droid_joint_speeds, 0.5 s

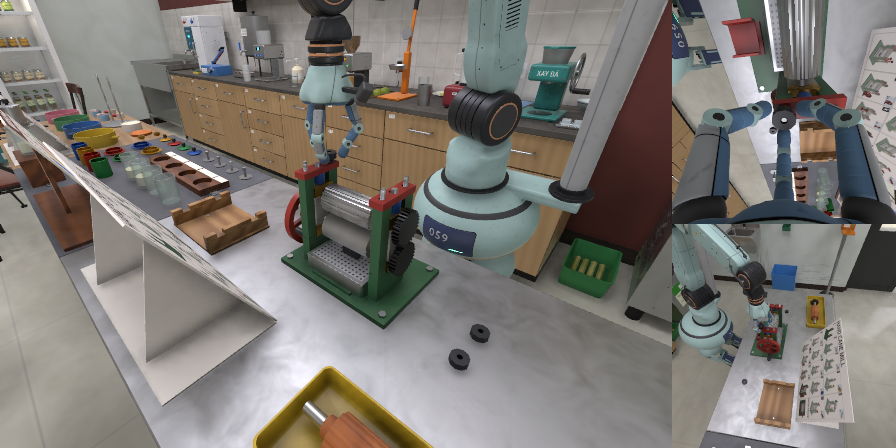R joints 22 -3 113 4 61 12, 341 -133 228, 0 0 -100, 82 -58 0, 34, tips 0 -25 146, 21 12 146, -22 13 147. Torso joints 208. Base. Camera 751 278 424, -61 -59 -52, -69 72 -1

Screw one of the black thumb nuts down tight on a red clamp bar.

[0.00, 0.00, 0.00, 0.00, 0.00, -2.25, 0.76, 0.000, 0.000, 0.000, 0.000, 0.000, 0.000, 0.000, 0.000, 0.000, 0.000, 0.000, 0.000, 0.000]
